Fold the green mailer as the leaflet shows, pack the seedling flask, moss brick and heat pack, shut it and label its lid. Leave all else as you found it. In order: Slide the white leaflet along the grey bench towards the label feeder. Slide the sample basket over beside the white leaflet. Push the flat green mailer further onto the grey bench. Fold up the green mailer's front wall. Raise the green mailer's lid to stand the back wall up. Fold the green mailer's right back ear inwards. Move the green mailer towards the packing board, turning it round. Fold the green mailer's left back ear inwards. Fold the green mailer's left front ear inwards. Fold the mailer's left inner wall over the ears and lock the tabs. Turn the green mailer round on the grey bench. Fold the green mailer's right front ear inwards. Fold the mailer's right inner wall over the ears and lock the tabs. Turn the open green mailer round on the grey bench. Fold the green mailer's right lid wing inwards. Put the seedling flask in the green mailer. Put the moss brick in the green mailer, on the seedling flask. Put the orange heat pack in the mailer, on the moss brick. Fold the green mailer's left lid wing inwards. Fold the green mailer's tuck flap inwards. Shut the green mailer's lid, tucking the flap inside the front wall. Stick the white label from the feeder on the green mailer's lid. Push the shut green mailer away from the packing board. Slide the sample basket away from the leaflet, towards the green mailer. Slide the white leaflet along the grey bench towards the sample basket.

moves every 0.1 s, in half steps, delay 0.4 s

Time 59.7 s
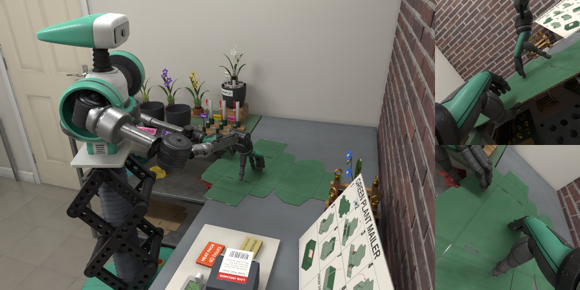C527 R527694569495600492555510583096t515487623i521604625m504605626r487607622l472602604e466625489 L510692609562573471434568531044t514485624i521425625m504425625r487424622l473422609e390657665

L530478489518500537500t502492500e584440508
Rm501504501 L533478486518502537500t502492500
Rm502500501 L536478481518502537500t502492500
Rm503498502 L541480477516502536500
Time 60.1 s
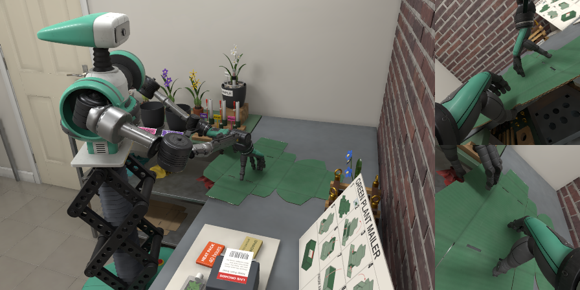C527 R528694569495600492555509583096t515487623i521604625m503610624r487607622l472602604e466625489 L512687609546586479422551536045t514485624i521425625m504425625r487424622l473422609e413634685

Rm503497502 L545482473516502536500t501493499
Rm504496502 L548486471516502536500
Rm504494502 L553494467518502534500
Rm505493503 L559502465517502533500t500493499
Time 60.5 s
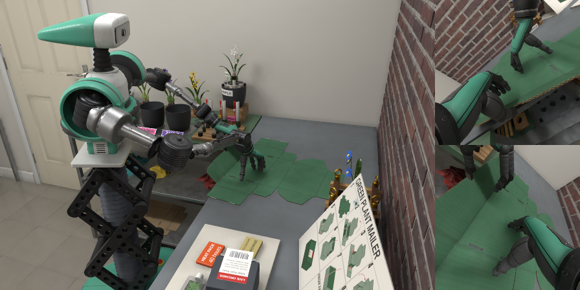C527 R528694569496600492556509583096t515488623i521604625m501613624r487607622l472602604e466625489 L517684607523597490412525540042t516482625i521425625m504425625r487424622l473422609e428624685

Rm505492503 L561510463514502530500
Rm505491503 L559518465512500524500
Rm505490503 L547524469507500515500t499492499
Rm504489503 L535528477504500507500
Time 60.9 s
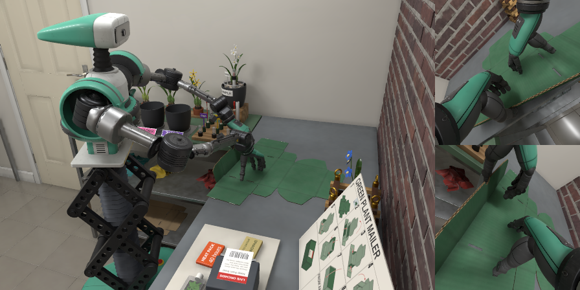C527 R528694569496600492556509582096t515488623i521604625m502613624r487607622l472602604e466625490 L524682603498600501409497542043t516483624i521425625m504425625r487424622l473422609e444622676

Rm504488503 L521520485t500492500
Rm504487503 Lt500492500
Rm504486503 L505504496
Rm504485503
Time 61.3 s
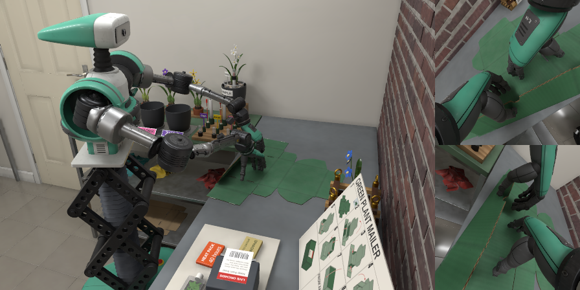C527 R528694569496600492556509582096t515488623i521604625m503612624r487607622l472602604e466625490 L533686598482598508411480542042t515482624i521425625m504425625r487424622l473422609e457623661

Rm504484503 Lt501493499
Rm504485503 L498500501497500497500t501495499i500503500m500503500r500504500l500502500
Rm503486503 L479486512493500488500t501498499i500504500m500504500r500506500l500504500
L459474523489502480500i500504500m500504500
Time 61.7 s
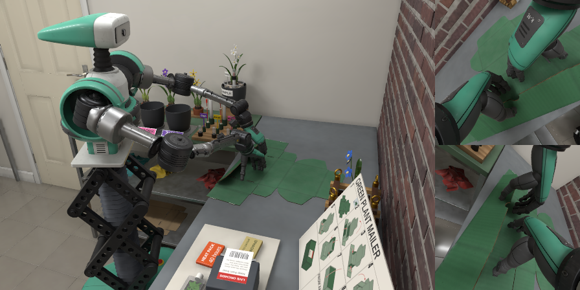C527 R528694570496600492556509582096t515488623i521604625m504611624r487607622l472602603e466625490 L534687597481598509411479541041t514481625i521425625m504425625r487424622l473422609e459624658

L453478525487504475500t501500500i500504500m500504500r500506500l500504500
Rm501489503 L457488520485508476500t500501500i500504500m500504500r500506500l500504500
Rm501490503 L465498513485512479500i500504500m500504500r500506500l500504500
Rm501490503 L469500510486516480500i500504500m500504500r500506500l500505500e451492545
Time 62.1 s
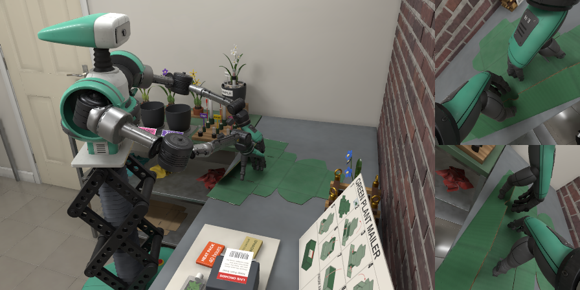C527 R528694570495600492556509583096t515488623i521604625m506605625r487607622l472602603e466625490 L532685598486599507410485542037t515480624i521428625m504428625r487428622l473425609e457624661

L472502510486516480500i500504500m499504500r500506500l500505500
Rm500491502 L473502512486518480500i500504500m499504500r500506500l500505500
L473502512486518480500i500504500m500504500r500506500l500506500
L476500509489516483500i500504500m500504500r500506500l500506500
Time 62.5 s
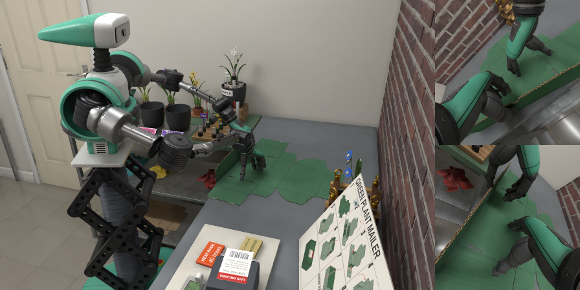C527 R528694570495600492556509583096t515487623i521604625m505605626r487607622l472603603e466625490 L524683602503600498412503548034t515482624i521433625m505433625r487436622l472430610e445623674

L485502504i500504500m500504500r500506500l500506500
Rm501492502 L497502503497502497500i500504500m500504500r500505500l500506500
Li500505500m500504500l500506500
Li500505500m500504500l500506500
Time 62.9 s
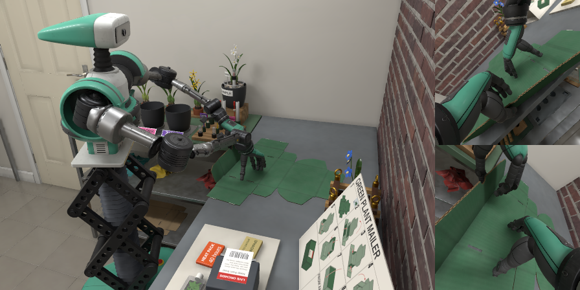C527 R528694570495600492555509583096t515487623i521604625m505605626r487607622l472603603e466625490 L519683604516598488421520557028t515481624i521438625m504438625r487443622l472437610e436621682

Rm500493502 Li500505500m500504500
Li500505500m500504500
Lm500505500
Lt500488499i500504498m500501499
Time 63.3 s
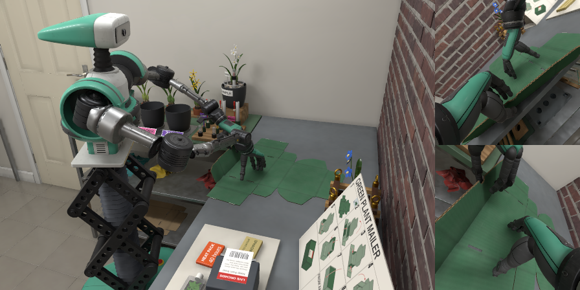C527 R528694570495600492555509583096t515487623i521604625m505605625r487607622l472603603e466625490 L517683604519597486423523559023t515481624i521444625m504443625r487449622l472445610e433621684

Rm500494502 Lt500495500i500501500m500501500
Lt500492500m500501500
Lt500493501
hold
